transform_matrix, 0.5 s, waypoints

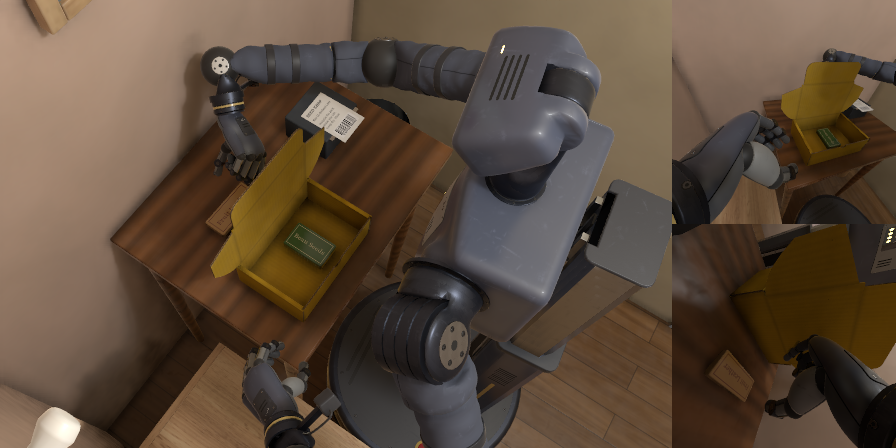R 517 15 112, 7 64 -76, -99 15 4, 47, tips 15 4 124, 15 89 126, 6 44 74, -10 40 66, -21 39 60. L 238 291 211, 0 -67 -74, -99 10 -9, 33, tips 15 -23 124, 21 -71 125, 4 -71 125, -12 -72 122, -27 -74 109. Base. Camera 89 489 1264, 17 -38 -91, -89 -46 3
right matrix: -0.144 -0.987 0.066 0.517 -0.750 0.152 0.644 0.015 -0.646 0.043 -0.762 0.112; gripper: 0.047; thumb: 0.015 0.004 0.124; index: 0.015 0.089 0.126; middle: 0.006 0.044 0.074; ring: -0.010 0.040 0.066; little: -0.021 0.039 0.060
left matrix: -0.133 -0.991 -0.003 0.238 -0.735 0.101 -0.671 0.291 0.665 -0.087 -0.742 0.211; gripper: 0.033; thumb: 0.015 -0.023 0.124; index: 0.021 -0.071 0.125; middle: 0.004 -0.071 0.125; ring: -0.012 -0.072 0.122; little: -0.027 -0.074 0.109
base: 0.000 0.000 0.000

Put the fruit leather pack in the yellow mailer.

right matrix: -0.109 -0.990 0.089 0.523 -0.759 0.141 0.635 0.009 -0.641 0.002 -0.767 0.075; gripper: 0.046; thumb: 0.015 0.005 0.124
